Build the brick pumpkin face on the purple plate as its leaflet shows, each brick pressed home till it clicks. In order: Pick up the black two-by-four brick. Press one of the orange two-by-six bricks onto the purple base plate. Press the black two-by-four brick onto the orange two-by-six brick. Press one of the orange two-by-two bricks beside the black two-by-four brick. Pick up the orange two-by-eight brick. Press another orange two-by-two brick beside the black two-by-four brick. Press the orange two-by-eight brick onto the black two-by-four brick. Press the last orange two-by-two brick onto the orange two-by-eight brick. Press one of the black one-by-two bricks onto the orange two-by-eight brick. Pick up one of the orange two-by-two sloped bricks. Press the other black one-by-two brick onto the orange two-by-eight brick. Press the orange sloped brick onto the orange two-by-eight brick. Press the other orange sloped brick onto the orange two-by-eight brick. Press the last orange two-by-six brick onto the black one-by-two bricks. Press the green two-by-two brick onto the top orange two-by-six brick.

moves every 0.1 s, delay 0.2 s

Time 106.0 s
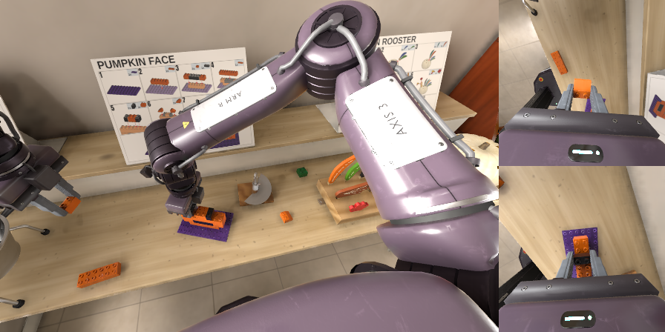C550 R458633319490599506519496598031e530527321 L403597302501600500511500599030e386514230

hold
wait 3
R504499499
R506500499
R505500499
R503500499
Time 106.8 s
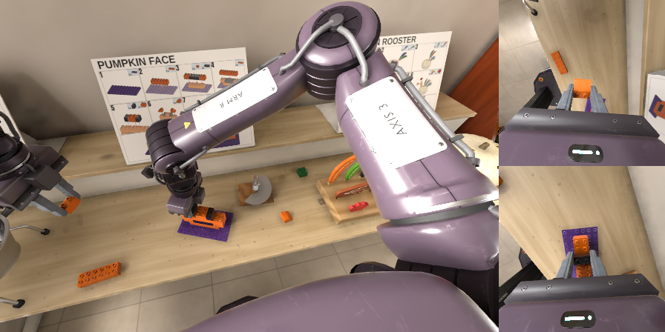C550 R459633318490599506519496598031e531527321 L403597302501600500511500599030e386514230

R502501499
R502502499
R501503499
R501503499
R501503500
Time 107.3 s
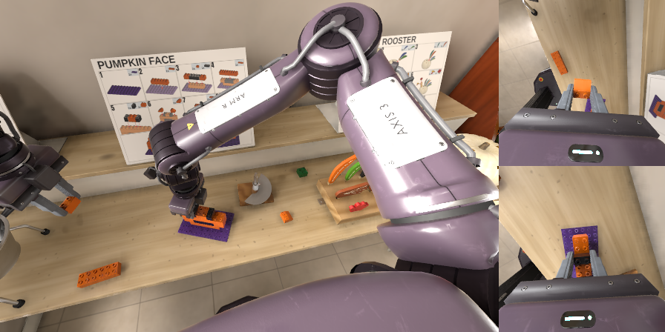C550 R459634318490599506519496598031e531527321 L403597302501600500511500599030e386514230

R501505500
R502507500
hold
R501506500
hold
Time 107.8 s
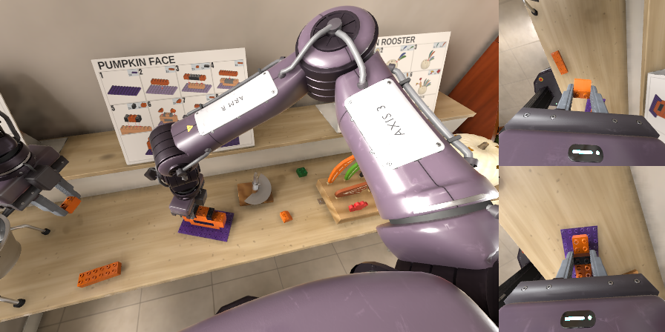C550 R459635319490599506518496598031e531528322 L402597302501600500511500599030e385514230

hold
hold
hold
R501502500
R501500500500500500526
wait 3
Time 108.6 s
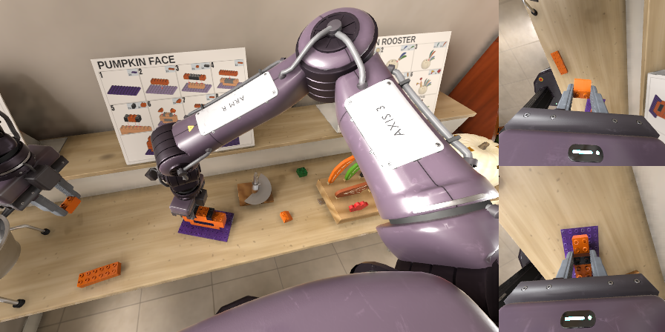C550 R459635318490599505518497598031e531528321 L402597302501600500511500599030e385514230

hold
hold
R501498499
R501493499
R503487500e502491497
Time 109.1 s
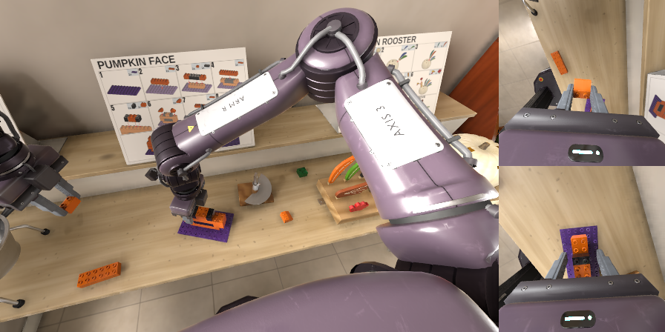C550 R459635318490599506518496598057e531528321 L403597302501600500511500599030e386514230

R511480500500497500500
R522477500500495499500 L502499499
R537484500499493499500 L507502501
R548495501499491498500e538490502 L514507503
R552500502499490498500e539492500 L524513507500501501500
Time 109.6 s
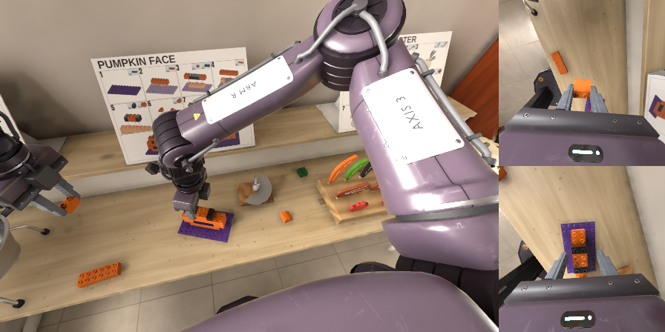C550 R466626319490599505513496599057e542521321 L403597302501600500511500599030e386514231

R551500502499489498500e540494498 L533519511
R552500501499489497500e541496496 L539524512500501500500
R551500501499490497500e544504497 L542526512
R551500501499490498500e548512496 L543526513501501499500
R552501501500490498500e550519494 L544526514501502500500
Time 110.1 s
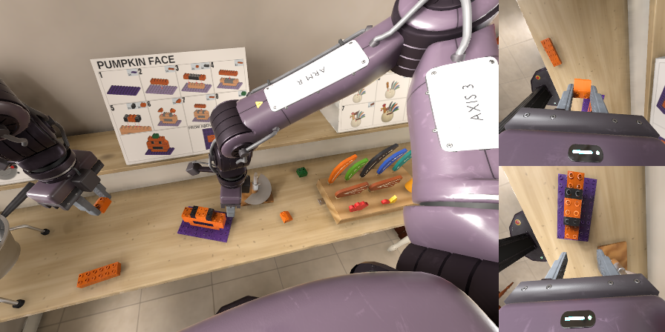C550 R494626320494600502493498600057e565519320 L419607307500600499513500599030e390515244

R552502501500490497500e550523491 L544527514
R551505501500490497500e546523487 L544526513500501500500
R545515501500490497500e536522488 L541525512500501499500
R537525500500491497500e527526492 L538524512501502499500
R525530500500492497500e514527499 L529521509
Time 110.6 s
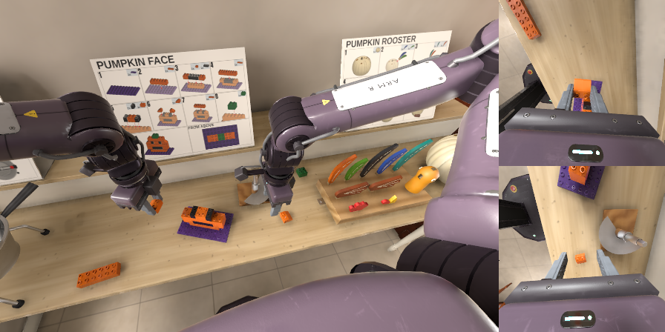C550 R521628321497600500474499596057e592530313 L442622315500600499515501599030e401521264

R513529500500494498500e505524503 L519516505
R504522499e501518504 L509511501
R500514498e500512503 L503508498
R499506499
hold
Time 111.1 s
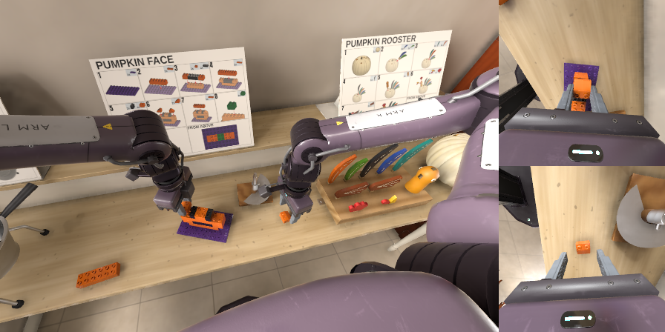C550 R531643321500600499463501593057e596542313 L454632319501600500516500599030e407526272

L500499499
hold
hold
hold
R499499498 L498500499
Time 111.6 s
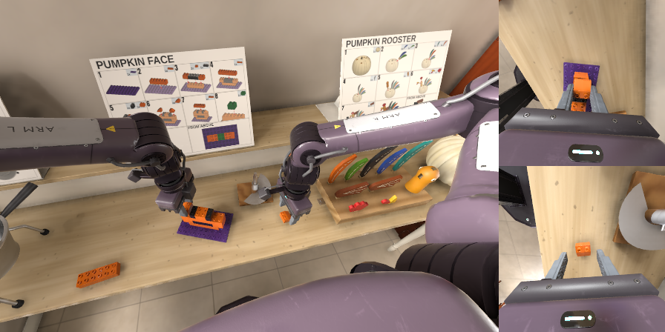C550 R531644321500600500464500593057e596542314 L454632319501600500517500599030e407526272

R498499498 L497500499
R498499499
hold
hold
L500499498
hold
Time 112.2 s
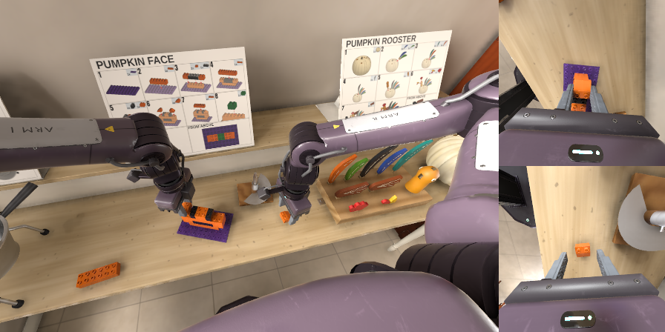C550 R530644321500600500464500593057e596542314 L454632319501600500517500599030e407526272

hold
L501500498
L503501496
L503501496
L502501497
L500502498
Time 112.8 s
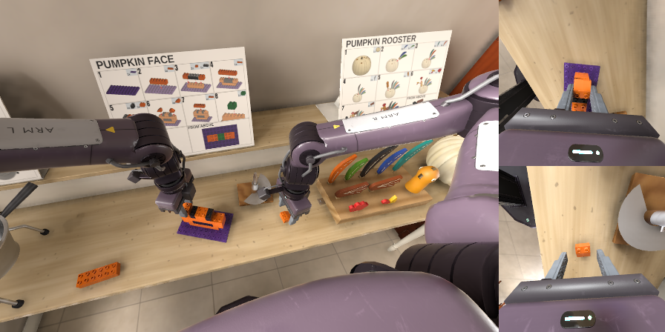C550 R530644321500600500464500593057e596542314 L455633318501600500517500599030e407526272

L500502499
L499502499
L499503499
L499504499
L500506499
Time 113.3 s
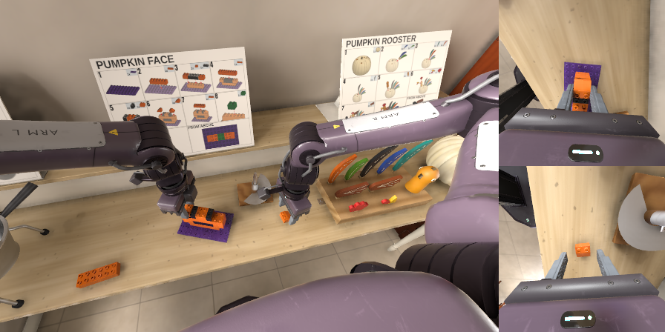C550 R530644321500600500464500593057e596542314 L455634318501600500517500599030e408527273

L500507499
L500508499
hold
hold
hold
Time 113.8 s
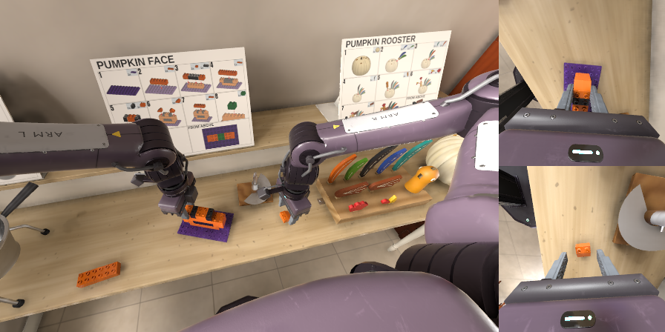C550 R530644322500600500464500593057e596542315 L455635319500600500516500599030e408528274

R500507500500499500500
R500514501e499510503
R500516500500499500500e499515503 L500503499
R500514499 L500501499
R500507499 L499500498
R500501499 L499500498
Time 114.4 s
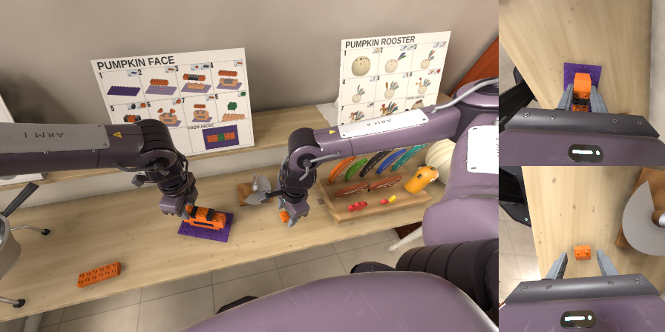C550 R531650322500600499462501593057e595548315 L455636318500600500517500599030e408528274

hold
R499499498500500500460 L500500498500500500526
R499499499500500500460
R500499499500500500460
R500499499
hold
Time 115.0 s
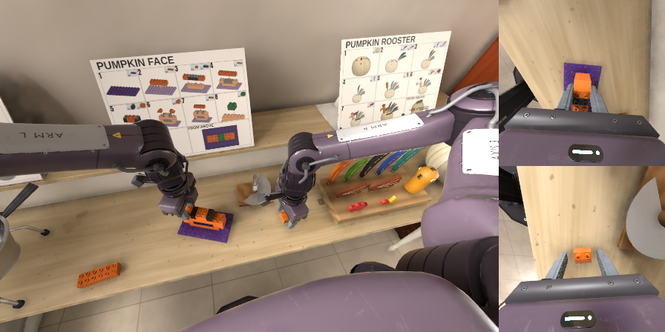C550 R531651322500600499462501593057e595548315 L455636318500600500517500599031e408528273

R499499499501500500460
R500499499501500500469
hold
R500498499 L499498499
R499493499 L499493499
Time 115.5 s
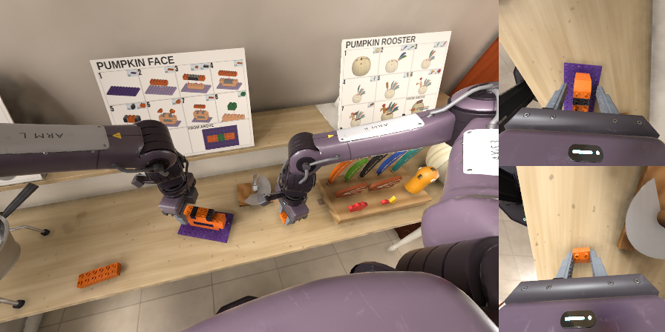C550 R531651322500600500462500593030e596548315 L455636318500600500517500599056e408528273

R498485498500501500500 L498487498
R496471498500505500500 L493478494500497500500
R491461498500510500500 L485473488500494500500
R477461495500513499500 L472486480500492500500
R462467493500514499500e465476519 L461503473500490500500
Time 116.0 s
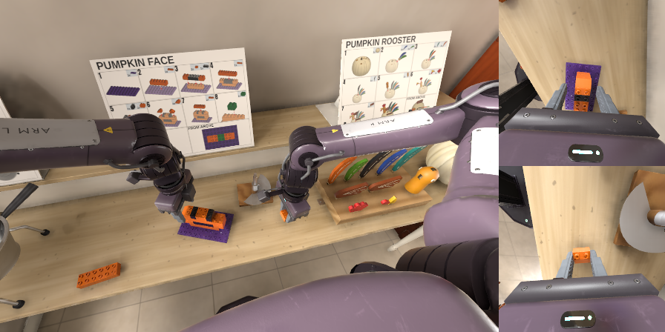C550 R529642321500600500467500595030e597544313 L453629316500600500513500599056e404523268

R452480492499514499500e452474522 L456512471500489500500
R447491492499514500500e446484521 L457513471500489500500
R447498491500515501500e445495518 L459513470499490500500e467518465
R448499491500515501500e444493513 L460512470500490500500e468526462
R448499491500514501500e443491507 L459512470500490500500e471525458
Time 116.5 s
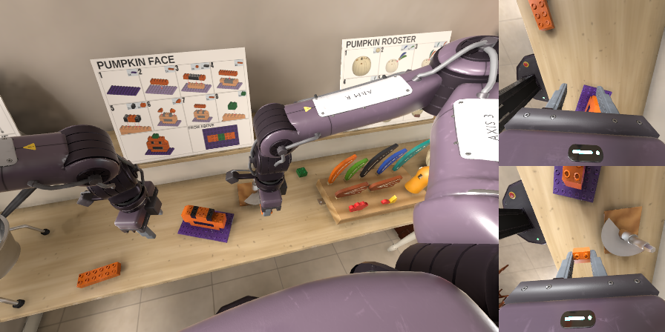C550 R507630318501600500494500600030e572534324 L432631302501600500494500600056e387528250

R451500491500513500500e448496504 L458512470500489500500
R461503493500509500500 L459513470500489500500e483520457
R474505496501505501500 L461512472499490501500e485524457
R487506499 L467511475499492501500e491520464
R496506500 L474510480500494501500
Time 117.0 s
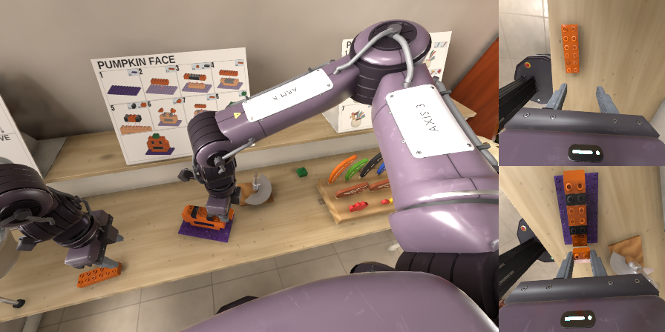C550 R482631314501600500516500599030e547533326 L410638286501600500474500597056e375541225

L485510489
L494510495
R502500500 L499506498
hold
hold
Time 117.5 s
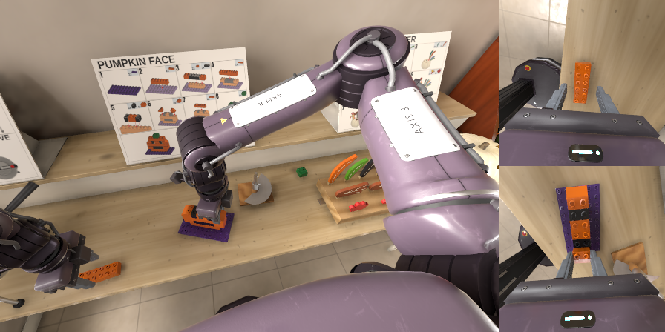C550 R479633314500600500517500598030e546534326 L399644279501600500467500595056e373545217

hold
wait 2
R502500500 L503499501
hold
hold
R502499499
